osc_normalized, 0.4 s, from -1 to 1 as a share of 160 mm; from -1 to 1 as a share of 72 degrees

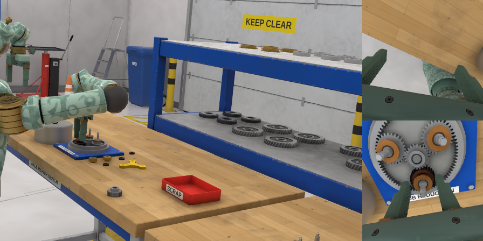R 472 -139 61, -1 0 -100, -24 -97 0, 40. L 510 338 198, 0 1 -100, 0 -100 -1, 110. Base. Camera -782 -1636 537, 76 62 -19, 64 -76 9

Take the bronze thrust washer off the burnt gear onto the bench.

[0.002, 0.001, 0.001, 0.000, 0.000, 0.000, 0.99, 0.000, 0.000, 0.000, 0.000, 0.000, 0.000, -1.00, 0.000, 0.000, 0.000]
